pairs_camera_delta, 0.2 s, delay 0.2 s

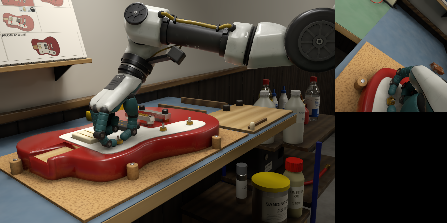R -97 65 619, 4 97 24, -73 19 -66, 6, tips 14 32 106, 23 62 108, 7 44 70, -10 41 62, -22 41 57. Base. Camera 258, -4 -97 -24

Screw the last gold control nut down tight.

position x=+0 y=+0 z=+0 rotation rx=+0.0 ry=+0.0 rz=+0.1 grip=-6 thumb thumb_x=-2 thumb_y=+9 thumb_z=-1 index index_x=+2 index_y=-10 index_z=-2 middle middle_x=+0 middle_y=+0 middle_z=-1 ring ring_x=+0 ring_y=+0 ring_z=+0 little little_x=+0 little_y=+0 little_z=+0 | base forward=+0 left=+0 turn_left=+0.0
